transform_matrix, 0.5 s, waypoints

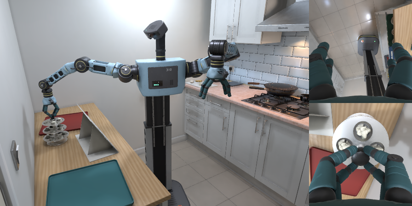R -69 -764 216, 0 0 -100, 47 -88 0, 10, tips 19 -13 130, 19 13 130, -19 14 130, -19 -13 130. L 514 161 458, 0 0 -100, 0 -100 0, 112, tips 19 66 131, 19 -66 131, -19 -66 131, -19 66 131. Base. Camera 1411 -306 760, -93 17 -33, 19 98 -3
right matrix: 0.885 0.466 0.001 -0.069 0.466 -0.885 0.002 -0.764 0.001 -0.002 -1.000 0.216; gripper: 0.010; thumb: 0.019 -0.013 0.130; index: 0.019 0.013 0.130; middle: -0.019 0.014 0.130; ring: -0.019 -0.013 0.130
left matrix: 1.000 0.000 -0.002 0.514 0.000 -1.000 0.002 0.161 -0.002 -0.002 -1.000 0.458; gripper: 0.112; thumb: 0.019 0.066 0.131; index: 0.019 -0.066 0.131; middle: -0.019 -0.066 0.131; ring: -0.019 0.066 0.131
base: 0.000 0.000 0.000

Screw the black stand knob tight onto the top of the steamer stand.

right matrix: 0.718 0.696 0.002 -0.068 0.696 -0.718 -0.004 -0.764 -0.001 0.005 -1.000 0.215; gripper: 0.034; thumb: 0.019 -0.024 0.131; index: 0.019 0.025 0.131; middle: -0.019 0.024 0.131; ring: -0.019 -0.026 0.131
left matrix: 1.000 0.000 -0.003 0.513 0.000 -1.000 0.001 0.161 -0.003 -0.001 -1.000 0.458
